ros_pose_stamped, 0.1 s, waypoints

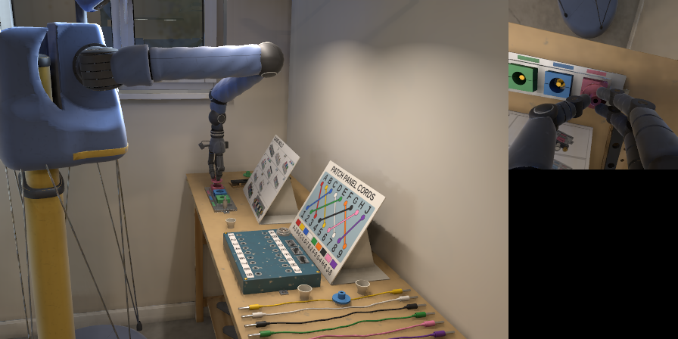R 594 4 949, 0 2 -100, 11 99 2, 7, tips 0 -15 176, 15 15 178, -15 14 178. Base. Camera -225 -1920 1566, 45 85 -27, 89 -46 2
pose: {position: {x: 0.5939, y: 0.0045, z: 0.9494}, orientation: {x: 0.056, y: 0.998, z: 0.009, w: 0.001}}
gripper: {position: 0.0071}
thumb: {thumb_x: 0.0000, thumb_y: -0.0154, thumb_z: 0.1759}
index: {index_x: 0.0152, index_y: 0.0146, index_z: 0.1779}
middle: {middle_x: -0.0152, middle_y: 0.0138, middle_z: 0.1779}
base: {forward: 0.0000, left: 0.0000, turn_left: 0.000}

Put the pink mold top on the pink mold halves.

pose: {position: {x: 0.5930, y: 0.0029, z: 0.9428}, orientation: {x: 0.055, y: 0.998, z: 0.005, w: -0.001}}
gripper: {position: 0.0000}
thumb: {thumb_x: 0.0000, thumb_y: -0.0067, thumb_z: 0.1723}
index: {index_x: 0.0152, index_y: 0.0066, index_z: 0.1749}
middle: {middle_x: -0.0152, middle_y: 0.0070, middle_z: 0.1747}
base: {forward: 0.0000, left: 0.0001, turn_left: 0.000}
